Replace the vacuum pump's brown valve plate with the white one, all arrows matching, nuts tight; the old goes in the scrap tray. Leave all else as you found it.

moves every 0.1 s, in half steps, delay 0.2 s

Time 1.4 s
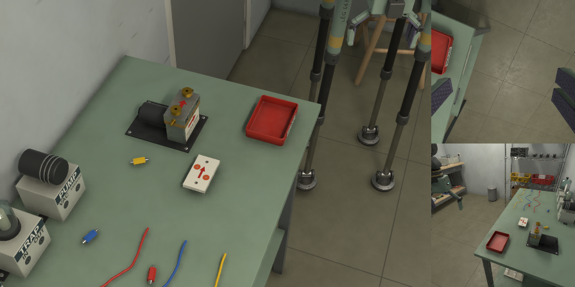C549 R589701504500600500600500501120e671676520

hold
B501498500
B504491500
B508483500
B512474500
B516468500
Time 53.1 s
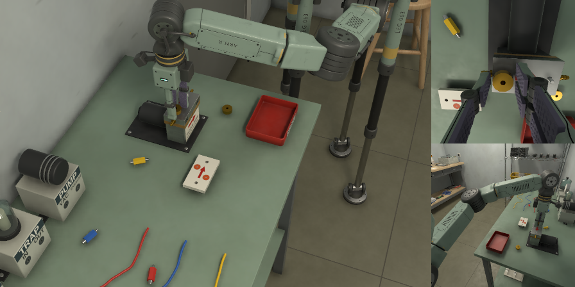C549 R474734489500600500542500591033e561697490

R500500500500624500500
R500502500500624500500
R500500500500622500500e502502499
R500500500500622500500e505486502
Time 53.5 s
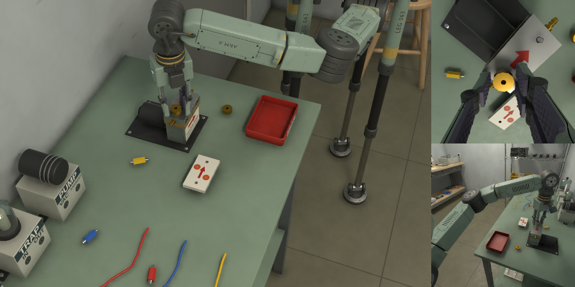C549 R474734488500600500597500523033e561698490

R500498500500622500500
R500500500500626500500
R500502500500624500500
R501500502500614500500
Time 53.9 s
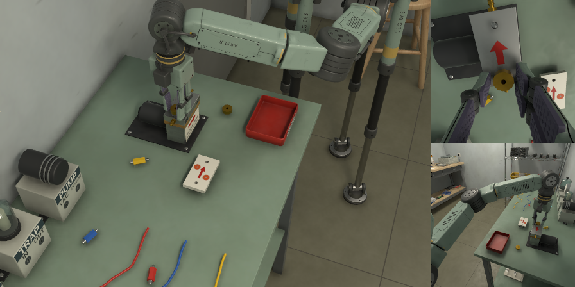C549 R474734489500600500579500439033e561697490

R501500502500574500500
R500500500500528500500
hold
hold
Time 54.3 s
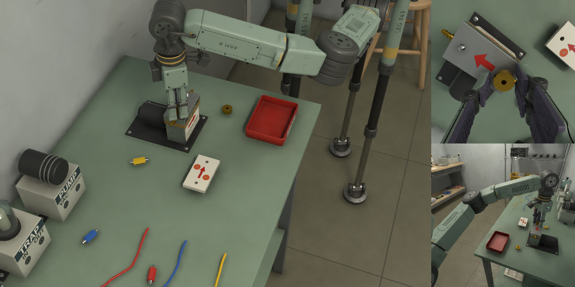C549 R474734489500600500525500403033e561700489

R500500500500484500489
R500500500500462500500
R500500500500426500500
R500500500500396500500
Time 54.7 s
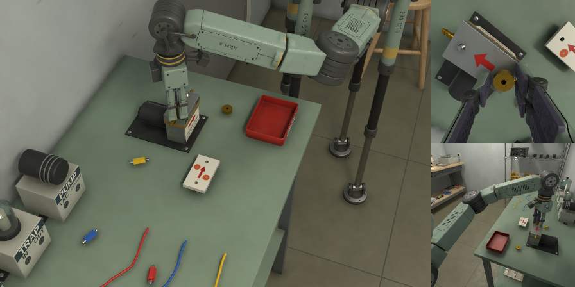C549 R474734489500600500532500405030e561700489

R500498500500382500500
R500498500500376500500
R499498498500376500496
R499498498500376500500
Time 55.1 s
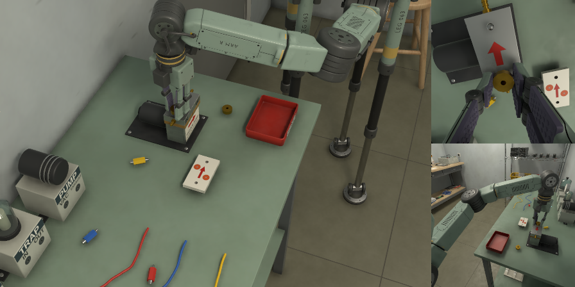C549 R474734489500600500588500452024e561698490

R499498498500376500500
R500498500500378500500
R500498500500376500500
R500498500500376500500
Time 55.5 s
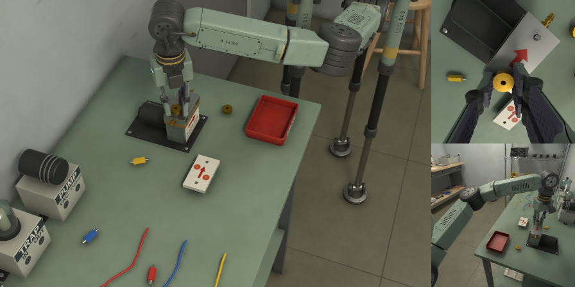C549 R474734489500600500593500538024e562695491

R500498500500376500500
R500498500500376500500
R500498500500376500500
R500498500499376498500
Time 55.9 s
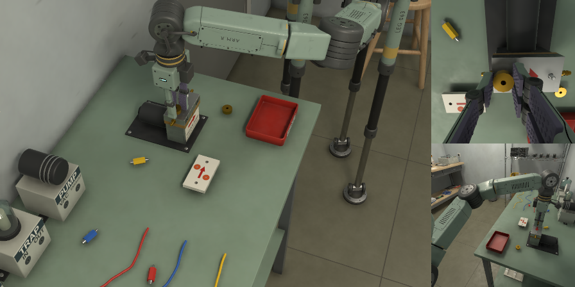C549 R474734488500600500528500596024e563691492

R500498500499376498500
R500498500500376500500e502494504
R501498502498376501500
R501498502498378501500e499504498
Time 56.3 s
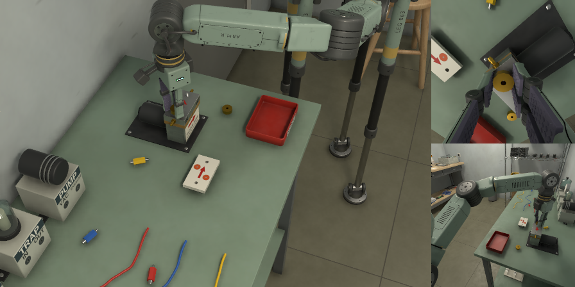C549 R474734488500600500442500581024e563687493

R501498502500376500500
R501498502500376500500e497500499
R501498502500376500500e497506497
R501498502500378500500
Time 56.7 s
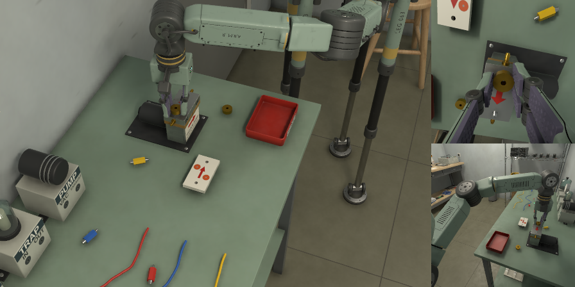C549 R474734488500600500400500505024e564687493

R498498501500376500500
R498498501500388500510
R498498501500440500509
R500498500500506500500
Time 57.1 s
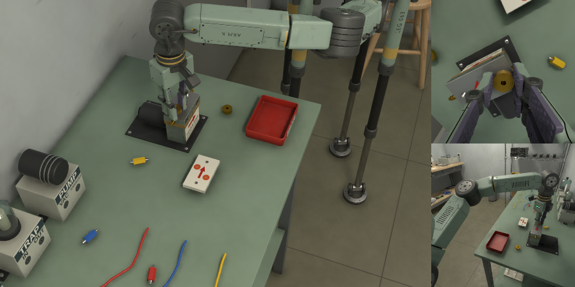C549 R474734489500600500432500426024e564686494

R502500499500566500500
R502502499500604500500
R500502500500622500500
R500500500500622500500
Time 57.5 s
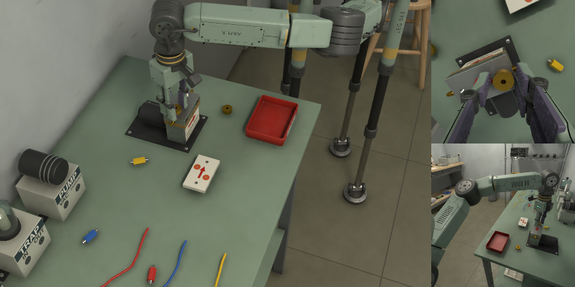C549 R474733489500600500422500437033e564685494

R500500500500622500500
R500500500500622500500
R499500498500624500500
R499500498500626500500
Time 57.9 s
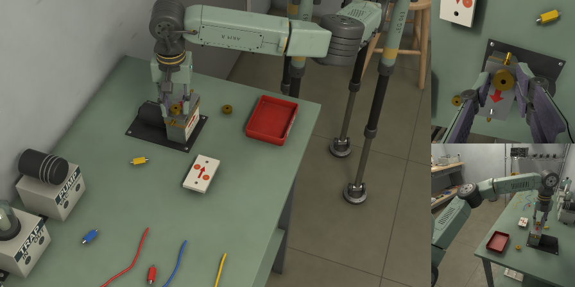C549 R474734489500600500402500520033e563690492

R500500500500624500500
R500500500500622500500
R500500500500624500500
R500500500500626500500
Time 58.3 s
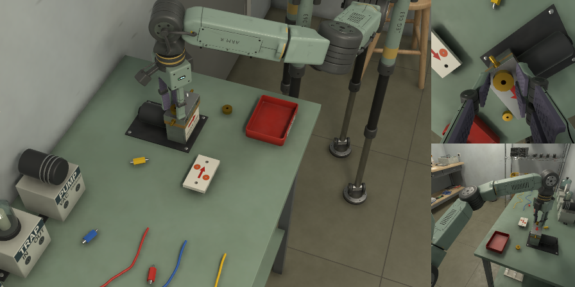C549 R474733488500600500455500589033e562693491

R498500501500624500500
R498502501500622500500
R500500500500624500500
R500500500500624500500e502498499
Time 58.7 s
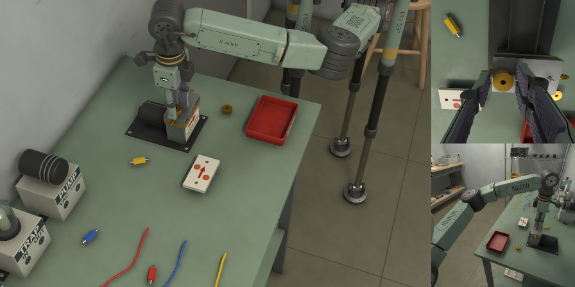C549 R474734489500600500542500591033e561697490

R500500500500624500500
R500500500500624500500
R500502500500624500500
R500500500500624500500e500500500
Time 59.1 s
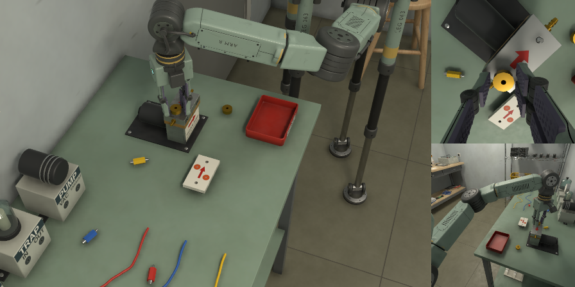C549 R474734489500600500597500524033e561697490

R501500502500622500500e503486503
R500498500500624500500
R500500500500622500500
R500500500500612500489
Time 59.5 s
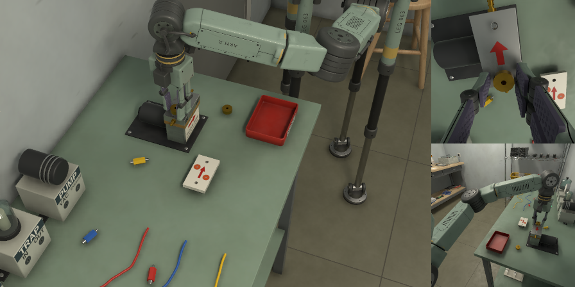C549 R474734489500600500579500439033e561697490

R500500500500558500500
R500500500500492500500
R500500500500432500500
R500500500500396500495
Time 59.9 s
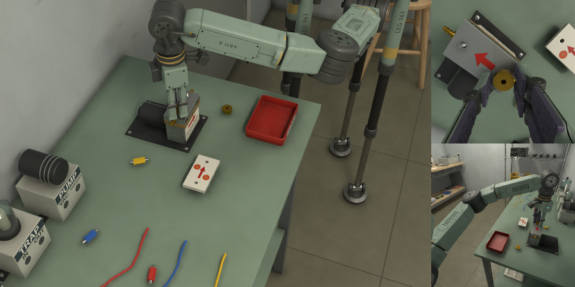C549 R474734489500600500533500405026e561699490

R500500500500380500500
R500500500500378500500
R500500500500378500500
R500500500500376500500
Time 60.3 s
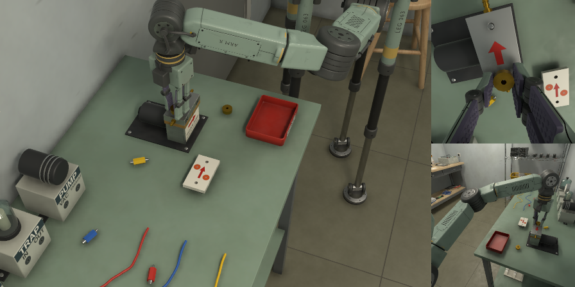C549 R474734489500600500587500452025e561697490

R500500500500374500500
R500500500500374500500
R500500500500376500500
R500500500500376500500
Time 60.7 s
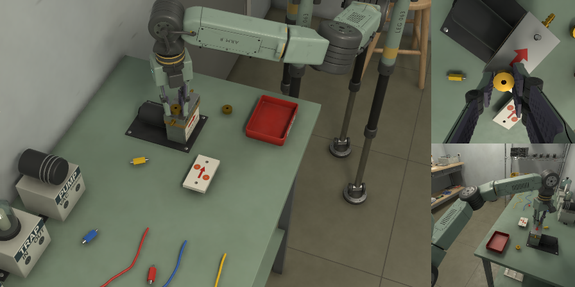C549 R474734488500600500593500538024e562693491

R500500500500376500500
R500500500500376500500
R500500500500374500500
R500500500500374500500
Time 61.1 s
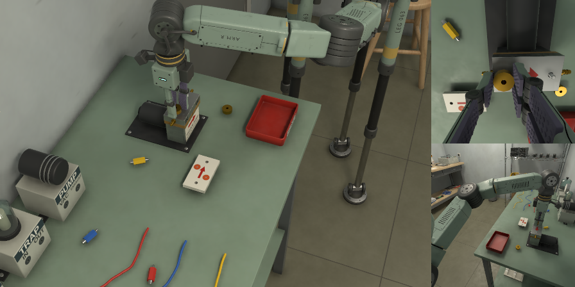C549 R474733488500600500529500596024e563690492

R500500500500376500500e501496502
R500500500500378500500
R500500500500378500500e500500500
R500500500500374500500e499502498
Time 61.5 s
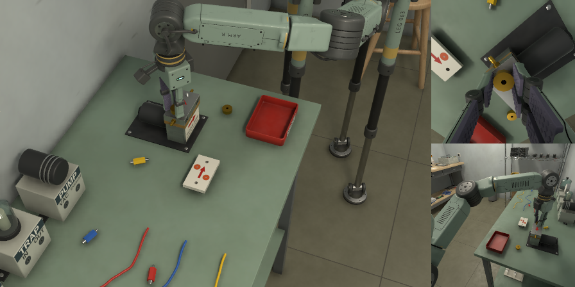C549 R474733488500600500443500582024e563687493

R498500501500376500500
R498500501500374500500e497504499
R500498500500376500500
R500498500500376500500e499504498
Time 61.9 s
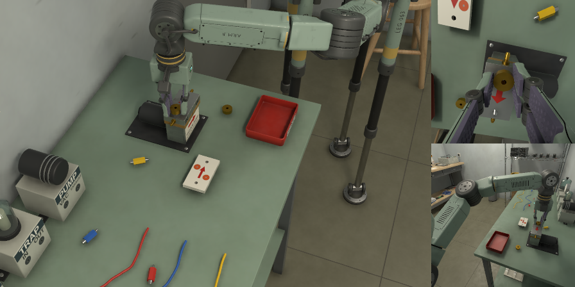C549 R474733488500600500400500506024e563686494

R500496500499378498500e497504499
R500496500500386500500
R498496501500424500500
R500496500
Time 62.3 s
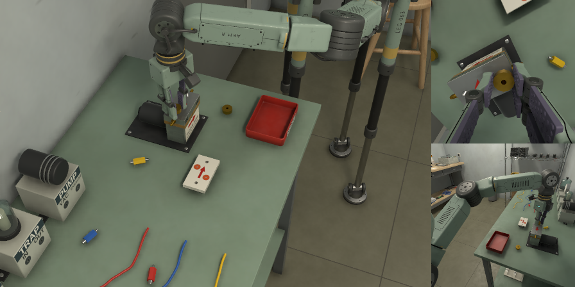C549 R474733489500600500432500426024e563687493

hold
hold
R500480500500508500500
R507464501500520500500
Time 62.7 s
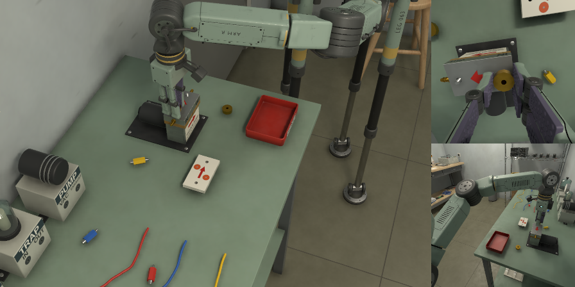C549 R474732489500600500450500413024e563686494

R536466502500542500500
R568486500500564500500
R588516496500584500500
R589544498502598499500
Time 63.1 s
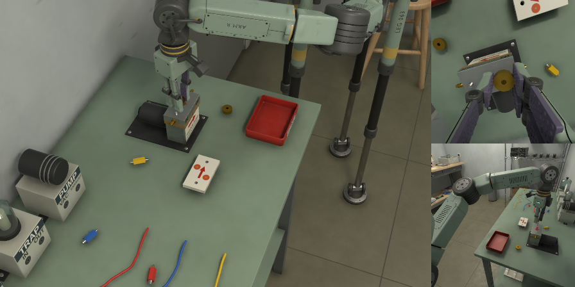C549 R479727489500600500433500426024e566684494

R576570499501602497500
R557586501502600499500
R535586500502586499500e535566471
R520580500500570500500e521560478
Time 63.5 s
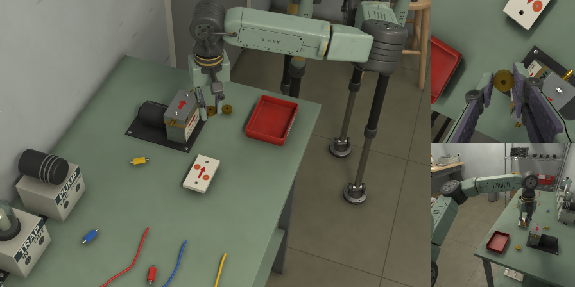C549 R496737488500600500401500487024e584689486

R509570500500552500500e511548484
R504554500500534500500
R502538499500518500500
R500524500
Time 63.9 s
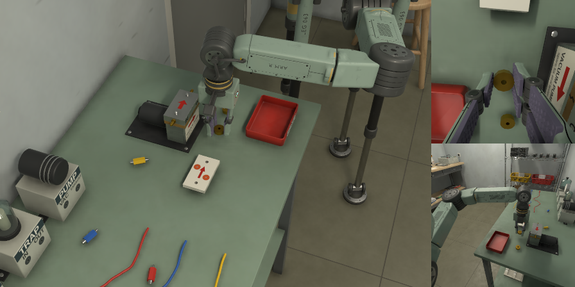C549 R500753488500600500405500532024e589701481

R500514500
R500506500500498500516
hold
hold
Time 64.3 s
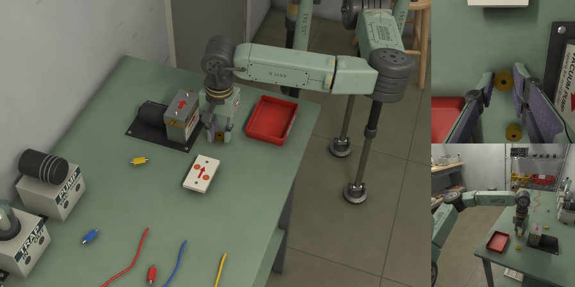C549 R500758488500600500407500537024e590704480

hold
hold
R500500500
hold
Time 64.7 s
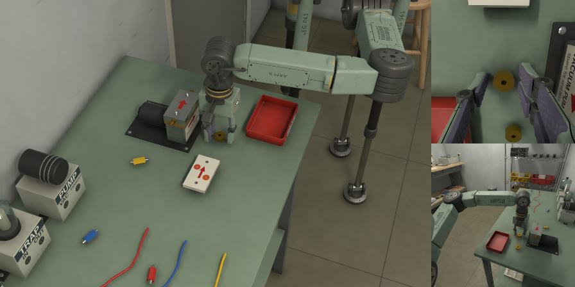C549 R500758488500600500407500536041e590704480

hold
R500478500
R500454500500500500529
R500426500
R498412501
R485406505
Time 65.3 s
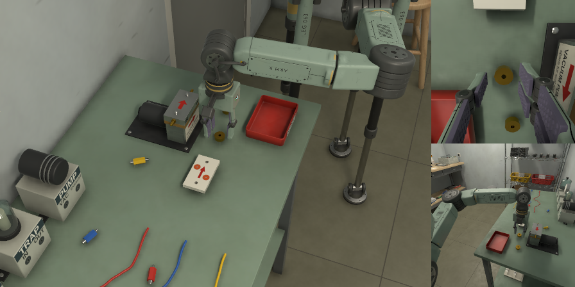C549 R500752488500600500407500536044e590702481

R470408511
R445432520
R424458525
R413488530
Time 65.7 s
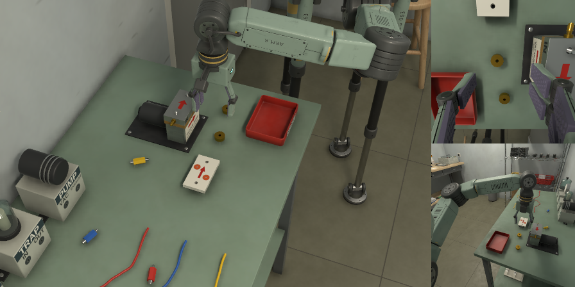C549 R496732490500600500407500536070e585693484

R419512530
R445534520
R475546507e479528496
R493546499
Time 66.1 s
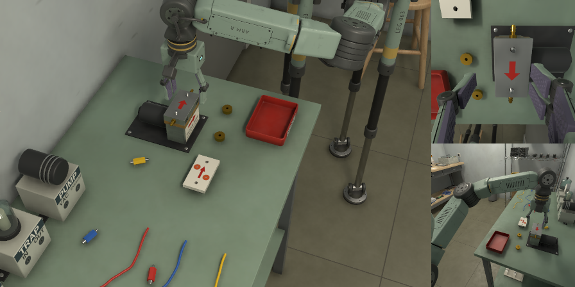C549 R479731496500600500407500537070e568690490

R498534501
R500518500
hold
hold
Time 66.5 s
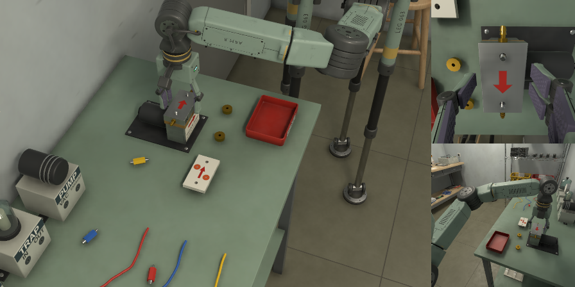C549 R477739496500600500407500536070e565695489

R500500500500500500478
hold
R500502500
hold
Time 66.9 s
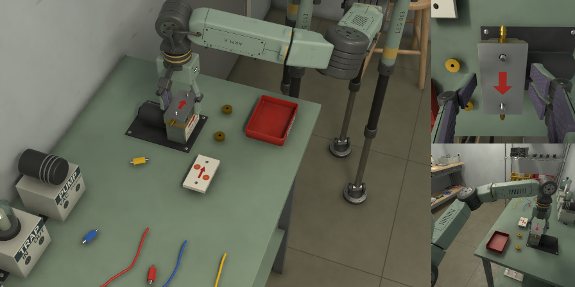C549 R477739496500600500407500536066e565695489

hold
hold
hold
R500500500500500500492
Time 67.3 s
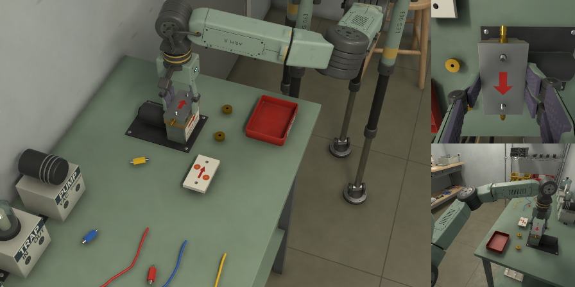C549 R477739496500600500407500536054e565695489

hold
hold
hold
hold
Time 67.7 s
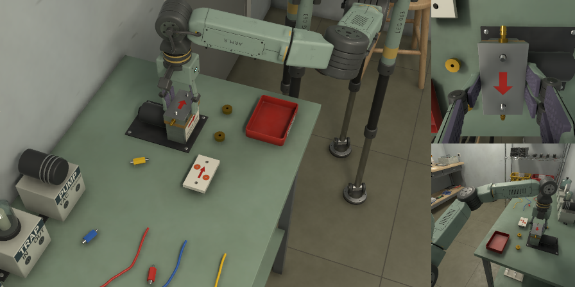C549 R477739496500600500407500536053e565695489

R502478499
R502454499
R502432499
R509428496
R535462476
R563502454
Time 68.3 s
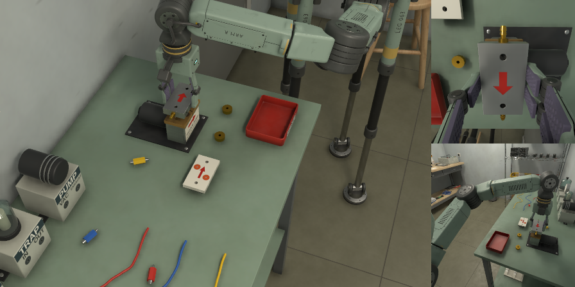C549 R477731496500600500407500536053e565691490

R581532442
R584540443
R582544444
R580548444
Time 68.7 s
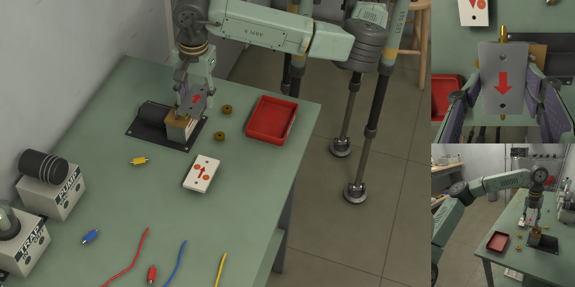C549 R489729488500600500407500536053e577691487

R579554445
R577558446e574540484
R564556456
R552556464
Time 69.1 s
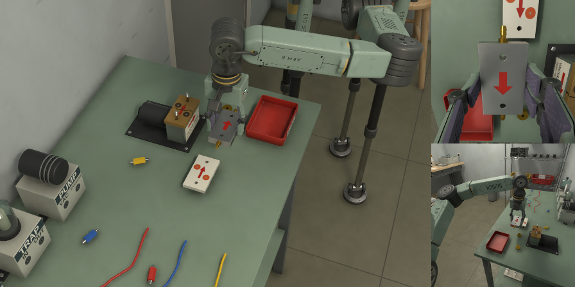C549 R506740476500600500407500537053e595696482

R533554476
R518550487
R507538497
R504526498
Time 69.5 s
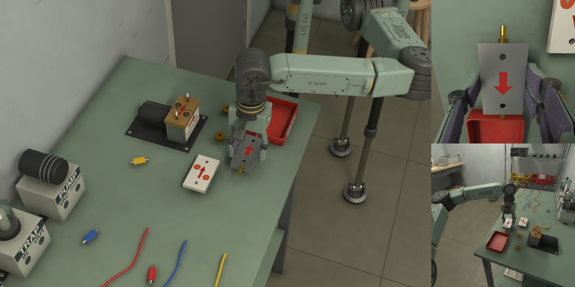C549 R517752468500600500407500537053e606704481

R500512500
R500506500500500500515
hold
R500500500
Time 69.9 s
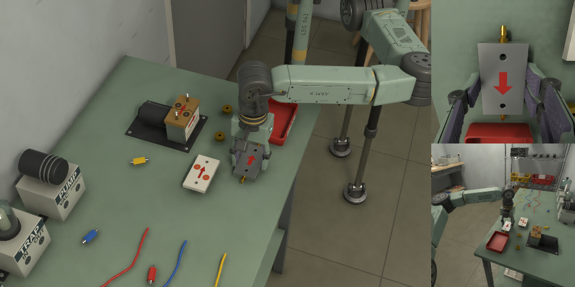C549 R518758468500600500407500537053e607707480

hold
hold
hold
R498476501
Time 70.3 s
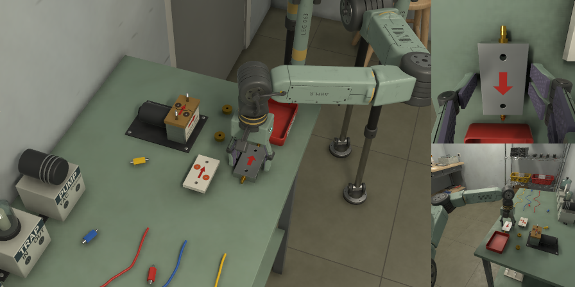C549 R518758468500600500407500537068e607707480

R495448502
R477426517
R457422530
R438426543
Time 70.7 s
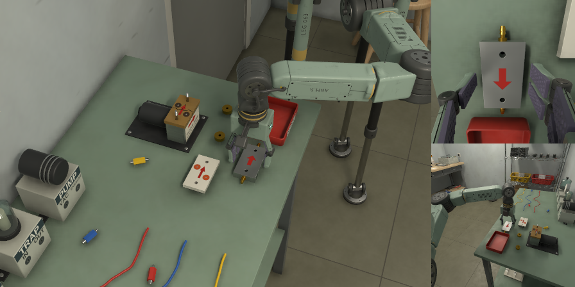C549 R518753468500600500407500536068e606704480

R430432549
R425440553
R421450555
R415460560
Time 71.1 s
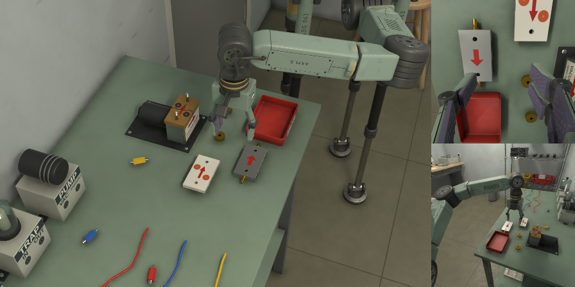C549 R506737476500600500407500537068e594695483

R416472557
R418494556
R427522552
R448550536e454528505
